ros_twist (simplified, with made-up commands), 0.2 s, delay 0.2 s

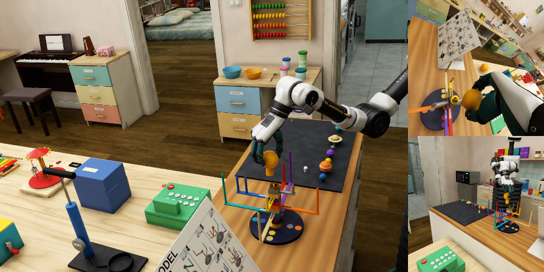R 646 -227 259, 0 0 -100, 100 5 0, 46, tips 16 12 125, 24 73 126, 7 73 126, -10 43 56, -22 42 51. Base. Camera 1170 646 894, -31 -83 -46, -90 41 -13

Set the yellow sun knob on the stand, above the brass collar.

twist: {linear: {x: -0.005, y: 0.060, z: 0.006}, angular: {x: 0.01, y: 0.00, z: 0.32}}
gripper: {position: 0.032}
thumb: {thumb_x: 0.000, thumb_y: 0.000, thumb_z: 0.000}
index: {index_x: 0.000, index_y: 0.000, index_z: 0.000}
middle: {middle_x: 0.000, middle_y: 0.000, middle_z: 0.000}
ring: {ring_x: 0.000, ring_y: 0.000, ring_z: 0.000}
little: {little_x: 0.000, little_y: 0.000, little_z: 0.000}
cmd_vel: {linear: {x: 0.000, y: 0.000}, angular: {z: 0.00}}
